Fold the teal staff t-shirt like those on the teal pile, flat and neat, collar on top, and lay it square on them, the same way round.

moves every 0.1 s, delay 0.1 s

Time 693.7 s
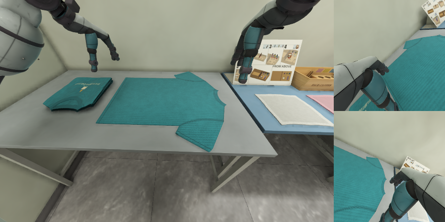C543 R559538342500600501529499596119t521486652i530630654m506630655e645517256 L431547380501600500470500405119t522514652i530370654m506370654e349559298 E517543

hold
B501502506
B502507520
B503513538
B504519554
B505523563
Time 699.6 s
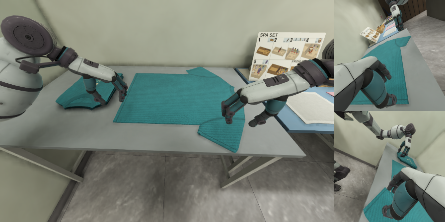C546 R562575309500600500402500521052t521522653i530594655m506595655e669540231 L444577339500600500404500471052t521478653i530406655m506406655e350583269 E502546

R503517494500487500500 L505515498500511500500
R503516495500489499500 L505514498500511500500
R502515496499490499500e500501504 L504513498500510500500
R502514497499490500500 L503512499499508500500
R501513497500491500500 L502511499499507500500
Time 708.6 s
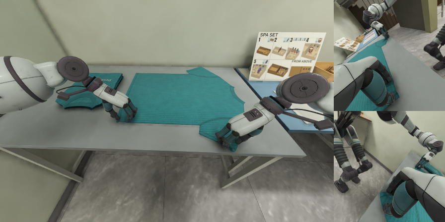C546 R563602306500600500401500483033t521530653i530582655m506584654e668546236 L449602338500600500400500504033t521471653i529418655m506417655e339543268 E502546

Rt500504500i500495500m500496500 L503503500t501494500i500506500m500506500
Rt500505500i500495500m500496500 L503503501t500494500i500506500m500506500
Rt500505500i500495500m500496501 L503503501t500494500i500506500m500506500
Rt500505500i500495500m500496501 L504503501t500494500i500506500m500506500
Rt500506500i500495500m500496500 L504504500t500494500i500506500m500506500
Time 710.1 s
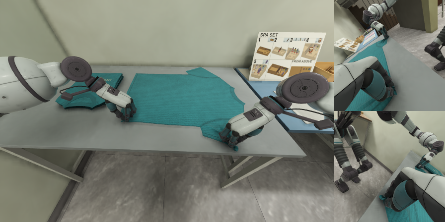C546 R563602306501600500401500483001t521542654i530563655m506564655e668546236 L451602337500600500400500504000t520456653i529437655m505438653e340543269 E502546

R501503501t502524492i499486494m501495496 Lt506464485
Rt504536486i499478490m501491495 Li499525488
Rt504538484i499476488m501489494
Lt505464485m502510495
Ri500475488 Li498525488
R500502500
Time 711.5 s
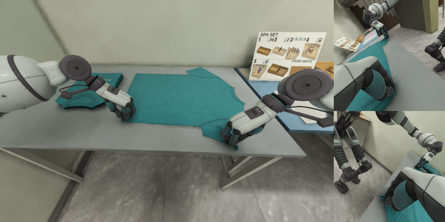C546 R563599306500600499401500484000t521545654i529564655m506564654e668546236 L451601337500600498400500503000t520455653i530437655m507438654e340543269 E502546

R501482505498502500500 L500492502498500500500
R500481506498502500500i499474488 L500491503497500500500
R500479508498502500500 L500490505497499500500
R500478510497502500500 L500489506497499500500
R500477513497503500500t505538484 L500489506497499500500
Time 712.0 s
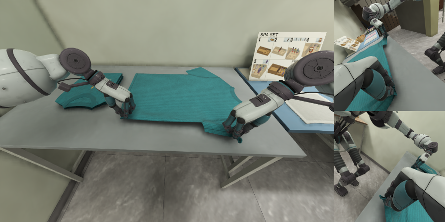C546 R564589309500600495401499488000t521544654i529563655m506564654e667545238 L451596339500600494400500502000t520455653i530437655m507438654e341542271 E502546

R501475516497503500500 L500489508496500500500
R501474521497503500500e494494520 L499488510496500500500
R501474525497504500500m501488494 L499488512496499501500
R501473530497504499500 L499487515496499501500
R501473534496504499500 L500487517495499500500e510494516
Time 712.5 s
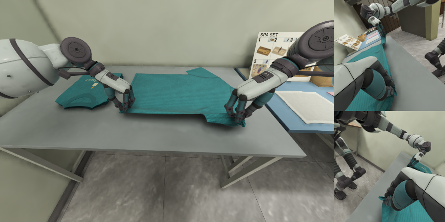C546 R564574320499599489400499495000t521545654i530564655m507563654e664543250 L451589344500599486400500502000t520455653i530437655m507438654e345541277 E502546

R501475539496504499500 L500488519495499500500
R502478544496504499500e483495537 L499490521495499501500
R502480549496505499500e481493538 L499490523495499501500
R502483552496505499500e478493540 L499491525495499500500
R502489555496505499500t505538483e476496540 L499494526494499500500
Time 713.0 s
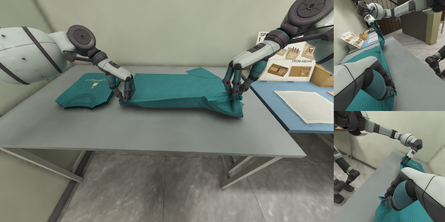C546 R565562343499598481400499502000t521545654i530563655m507563654e654540269 L451583355500597477400500500000t520455653i530437655m507438654e351538287 E502546

R502493551497504499500e477496535 L499496525495499501500
R501497531 L500499515497500501500
R501499510
hold
hold
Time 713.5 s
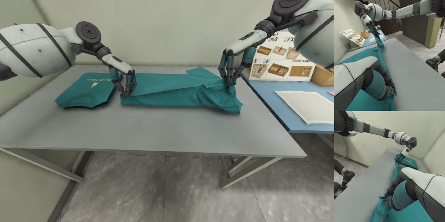C546 R566561356499597478400500506000t521545654i530563655m507563654e648539279 L451583361499596472400499500000t520455653i530437655m507438654e356538292 E502546

hold
hold
R500502502 L499501501
L499501501
hold
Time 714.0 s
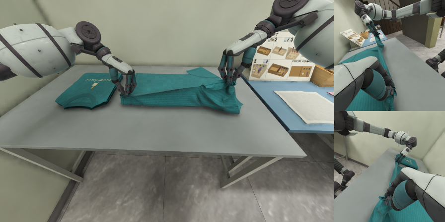C546 R566561356499598478400500506000t521545654i530563655m507563654e648539279 L450582361499596472400499500000t520455653i530437655m507438654e356538292 E502546

hold
hold
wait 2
R502499523498503499500 L500497510498500500500
R504499545496506498500 L501496520496500500500
R503505558495506498500e468495537 L501500527494499501500
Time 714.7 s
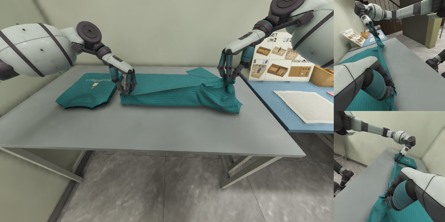C546 R566560362499597477400501508000t521545654i530563655m507563654e646540282 L450581364499596471400499500000t520455653i530437655m507438654e357538294 E502546

R503513556496505498500e467495536 L500506527494499501500
R503516550497504498500e467497533 L499506524495499501500
R503517545497505498500e467500531 L499507521495499501500
R503520541497505498500e468503527 L499508519495499501500
R502524537497504498500e469503524 L499511517495500501500
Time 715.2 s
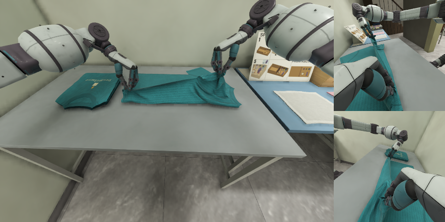C546 R568568389498595468402504518000t521545654i530563655m507563654e626539302 L450584377499592460400498498000t520455653i530437655m507438654e369540305 E502546

R502526532498503498500e471503522 L500511515496500501500
R502525527498503498500e473503518 L500512512496500501500
R502524521498504498500 L499510510497499501500
R501523517498504498500 L499510508497499501500
R501523514498503498500 L499511507497499501500
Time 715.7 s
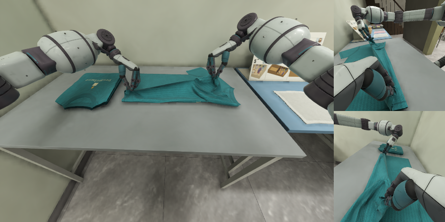C546 R568581402498593463403507523000t521545654i530563655m507564654e612542311 L450590383498588453400497497000t520455653i530437655m507438654e376542310 E502546

R501522512498502498500 L500511506497500500500
R501522509499502498500 L500510504497500500500
R501520507499502498500 L499509503
R501517504499502499500 L500508502498500501500
R501516503499502499500 L500507501498500501500
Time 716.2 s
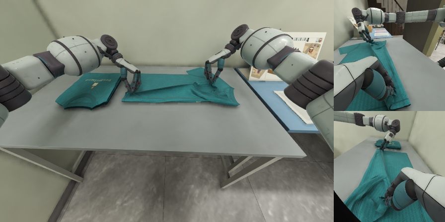C546 R568591406498591460404510526000t521545654i530563655m507564654e606545315 L450595384498586450400496497000t520455653i530437655m507438654e380545312 E502546

R501516502499502499500 L500508501498500501500
R501515502499502499500 L499507501498499500500
R500509501499501499500 L499505500
hold
hold
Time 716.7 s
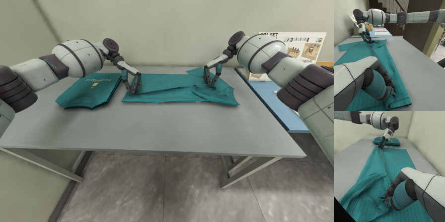C546 R568598407498591458405511528000t521545654i530563655m507564654e603548316 L450598385499585447400496496000t520455653i530437655m507438654e382547314 E502546

hold
R500494497501500501500 L501498498501501501500e498494499
R498488494502499501500e516494493 L501496496502501501500
R498484491502498501500 L502493494503501500500
R497482490502498501500 L501493494503501500500
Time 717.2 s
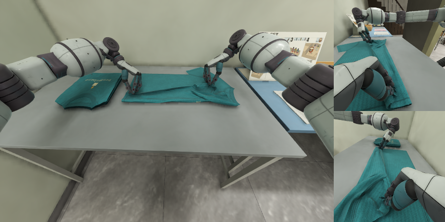C546 R568594405498591460404510526000t521545654i530563655m507564654e607546314 L451596384497586449400495497000t520455653i530437655m507438654e380545313 E502546

R496482489502498501500 L501493494504501500500
R495481489502498501500 L502493494504501499500
R496479487503498501500 L502492493504501499500
R495477485503497502500 L502491492504500499500
R496475482503497502500e520493488 L503491490505500499500
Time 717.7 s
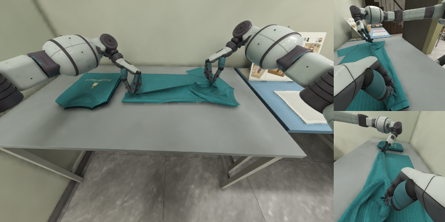C546 R566584399499593464403507523000t521545654i530563655m507563654e617544308 L452593380497589455400496499000t520455653i530437655m507438654e375543309 E502546

R495473480503496502500e520491487 L503491489505501499500
R495472477504496501500e523491483 L502491487506501499500
R495472474505496501500e524493482 L502491486506501499500
R496472469505496502500e526495480 L501491484507501499500
R496472465505495502500e527495477 L501491482508501499500
